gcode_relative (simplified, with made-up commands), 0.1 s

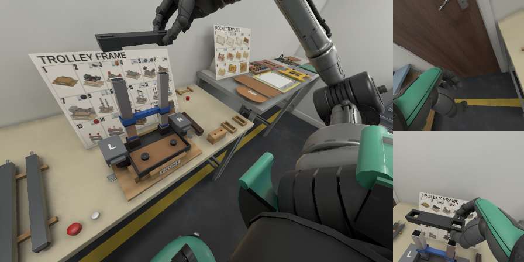R 505 -260 1133, 19 51 -84, 98 -10 16, 24, tips 16 27 124, 24 66 125, 6 66 124, -10 44 56, -22 42 51. L 389 499 929, 0 -1 -100, -90 -44 0, 31, tips 15 -24 125, 24 -70 125, 6 -70 125, -10 -40 66, -21 -39 60. Base. Head -42 34. Camera 167 -57 1201, 47 -55 -69, -65 -74 16

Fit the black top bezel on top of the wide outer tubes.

T1 G91 G1 X0.0 Y0.0 Z0.0 A0.0 B0.0 C0.0 S8.7
T2 G91 G1 X0.0 Y0.0 Z0.0 A0.0 B0.0 C0.0 S30.8
M100 (base) -1.8 1.7 0.0
